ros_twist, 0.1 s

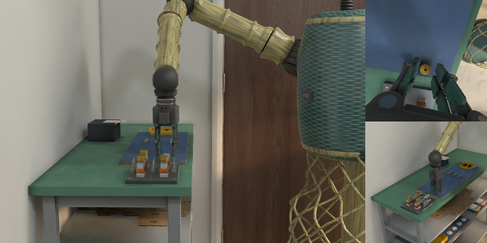R 671 -110 46, -1 0 -100, -87 49 0, 36. Camera 1219 1398 394, -37 -92 -16, -93 37 0

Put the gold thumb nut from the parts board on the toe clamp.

twist: {linear: {x: -0.001, y: 0.000, z: -0.043}, angular: {x: 0.00, y: 0.00, z: 0.00}}
gripper: {position: 0.036}
